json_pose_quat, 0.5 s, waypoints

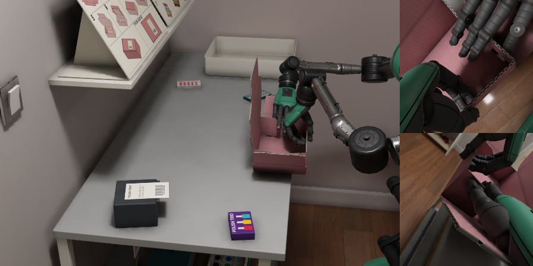R 473 -285 809, 6 17 -98, 19 97 18, 29, tips 56 104 74, 26 146 93, 5 150 106, -15 148 93, -31 106 101. L 446 -126 847, -41 15 -90, -83 36 43, 5, tips 18 -35 124, 22 -56 125, 4 -54 124, -12 -49 121, -28 -53 109. Base. Camera 809 1494 1706, -2 -89 -45, -100 3 -2
{"right": {"position": [0.473, -0.285, 0.809], "rotation": [0.022, 0.099, 0.991, 0.087], "gripper": 0.029, "thumb": [0.056, 0.104, 0.074], "index": [0.026, 0.146, 0.093], "middle": [0.005, 0.150, 0.106], "ring": [-0.015, 0.148, 0.093], "little": [-0.031, 0.106, 0.101]}, "left": {"position": [0.446, -0.126, 0.847], "rotation": [0.133, 0.538, -0.813, -0.178], "gripper": 0.005, "thumb": [0.018, -0.035, 0.124], "index": [0.022, -0.056, 0.125], "middle": [0.004, -0.054, 0.124], "ring": [-0.012, -0.049, 0.121], "little": [-0.028, -0.053, 0.109]}, "base": [0.000, 0.000, 0.000]}

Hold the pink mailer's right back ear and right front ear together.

{"right": {"position": [0.473, -0.286, 0.802], "rotation": [0.015, 0.099, 0.992, 0.079], "gripper": 0.028, "index": [0.027, 0.143, 0.097], "middle": [0.006, 0.152, 0.102], "ring": [-0.018, 0.147, 0.095], "little": [-0.033, 0.096, 0.107]}, "left": {"position": [0.446, -0.127, 0.847], "rotation": [0.135, 0.538, -0.813, -0.180], "gripper": 0.046, "thumb": [0.015, -0.016, 0.124], "index": [0.022, -0.078, 0.125], "middle": [0.004, -0.077, 0.125], "ring": [-0.012, -0.074, 0.122], "little": [-0.028, -0.078, 0.109]}}
